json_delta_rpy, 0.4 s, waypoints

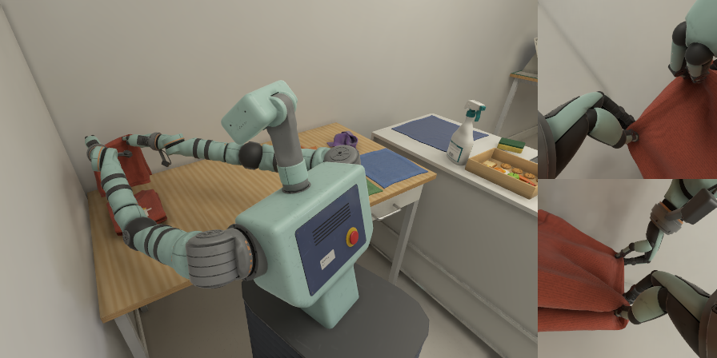R 842 91 1022, 97 -3 -24, 14 88 45, 1, tips 14 30 105, 18 43 106, 8 44 106. L 864 210 1020, 73 -11 -67, -68 -5 -73, 2, tips 9 -27 104, 18 -40 105, 3 -44 108. Base. Camera -291 461 1523, 61 -58 -55, -71 -71 -4

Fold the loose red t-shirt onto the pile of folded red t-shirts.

{"right": {"position": {"x": -1.1, "y": -0.2, "z": -4.3}, "rotation": {"roll": 0.3, "pitch": 1.2, "yaw": 0.0}, "grip": 0.00, "thumb": {"thumb_x": 3.6, "thumb_y": 34.0, "thumb_z": -19.5}, "index": {"index_x": -3.1, "index_y": -24.9, "index_z": -13.6}, "middle": {"middle_x": -3.3, "middle_y": -11.6, "middle_z": -6.8}}, "left": {"position": {"x": -0.5, "y": -0.5, "z": -4.5}, "rotation": {"roll": 0.4, "pitch": 0.3, "yaw": 0.0}, "grip": 0.00, "thumb": {"thumb_x": 8.4, "thumb_y": -36.9, "thumb_z": -18.8}, "index": {"index_x": -4.2, "index_y": 23.5, "index_z": -14.2}, "middle": {"middle_x": 2.1, "middle_y": 17.1, "middle_z": -10.2}}, "base": {"forward": 0.0, "left": 0.5, "turn_left": 0.1}}
